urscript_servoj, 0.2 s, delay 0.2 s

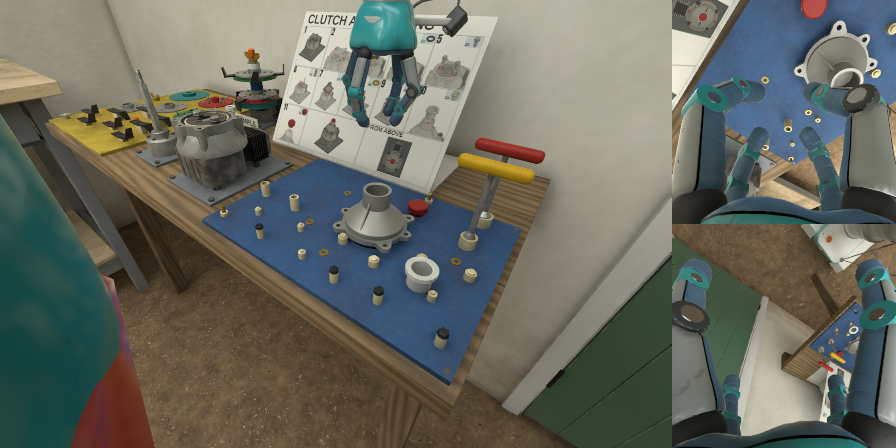R joints 121 70 -77 96 127 -109 -32, 383 -249 1301, 0 0 -100, 0 100 0, 126, tips 0 -73 123, 72 0 123, 0 72 123, -72 0 123. L joints 63 68 -62 100 -94 87 -38, 467 337 961, 0 1 -100, 11 -99 -1, 45, tips 0 29 123, 29 0 123, 0 -29 123, -29 0 123. Torso joints 482. Base. Head 47 37. Camera 136 63 1089, 54 58 -61, 73 -68 0
servoj([2.1163, 1.2254, -1.3524, 1.6710, 2.2084, -1.9044, -0.5636]) # right
rq_move(0) # right
set_thumb([0.000, -0.073, 0.123]) # right
set_index([0.072, 0.000, 0.123]) # right
set_middle([0.000, 0.072, 0.123]) # right
set_ring([-0.072, 0.000, 0.123]) # right
servoj([1.1062, 1.1792, -1.0754, 1.7502, -1.6419, 1.5246, -0.6672]) # left
rq_move(164) # left
set_thumb([0.000, 0.029, 0.123]) # left
set_index([0.029, 0.000, 0.123]) # left
set_middle([0.000, -0.029, 0.123]) # left
set_ring([-0.029, 0.000, 0.123]) # left
set_torso([0.482])
set_base([0.000, 0.000, 0.0000])
set_head([0.8233, 0.6530])

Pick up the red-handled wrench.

servoj([2.1157, 1.2258, -1.3525, 1.6704, 2.2087, -1.9046, -0.5647]) # right
servoj([1.1920, 0.9782, -1.0952, 1.6086, -1.6773, 1.5733, -0.2811]) # left
set_index([0.030, 0.000, 0.123]) # left
set_base([0.000, 0.000, 0.0002])
set_head([0.8221, 0.6522])
